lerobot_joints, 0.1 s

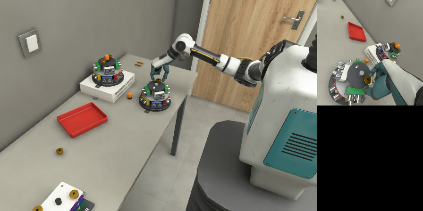R joints 12 53 94 66 -69 -21, 477 -461 120, -1 -1 -100, 91 40 -1, 16, tips 15 25 124, 16 69 126, 7 44 71, -10 40 65, -22 40 58. Torso joints 378. Base. Camera 148 464 737, 25 -74 -63, -92 -38 7
{"j1.pos": 11.9, "j2.pos": 52.8, "j3.pos": 94.3, "j4.pos": 65.9, "j5.pos": -69.0, "j6.pos": -21.4, "grip.pos": 17, "thumb_x.pos": 14.7, "thumb_y.pos": 25.0, "thumb_z.pos": 124.2, "index_x.pos": 15.7, "index_y.pos": 69.3, "index_z.pos": 125.6, "middle_x.pos": 6.5, "middle_y.pos": 43.8, "middle_z.pos": 71.2, "ring_x.pos": -9.8, "ring_y.pos": 40.2, "ring_z.pos": 64.6, "little_x.pos": -21.6, "little_y.pos": 39.6, "little_z.pos": 58.1, "t1.pos": 377.8, "forward.pos": 0.0, "left.pos": 0.0, "turn_left.pos": 0.0}

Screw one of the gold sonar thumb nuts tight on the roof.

{"j1.pos": 23.1, "j2.pos": 49.1, "j3.pos": 82.1, "j4.pos": 75.3, "j5.pos": -83.1, "j6.pos": -49.9, "grip.pos": 17, "thumb_x.pos": 14.3, "thumb_y.pos": 24.6, "thumb_z.pos": 124.2, "index_x.pos": 15.7, "index_y.pos": 69.5, "index_z.pos": 125.6, "middle_x.pos": 6.5, "middle_y.pos": 43.7, "middle_z.pos": 73.3, "ring_x.pos": -9.8, "ring_y.pos": 39.9, "ring_z.pos": 65.8, "little_x.pos": -21.4, "little_y.pos": 39.5, "little_z.pos": 59.0, "t1.pos": 377.8, "forward.pos": -0.1, "left.pos": 0.0, "turn_left.pos": 0.0}
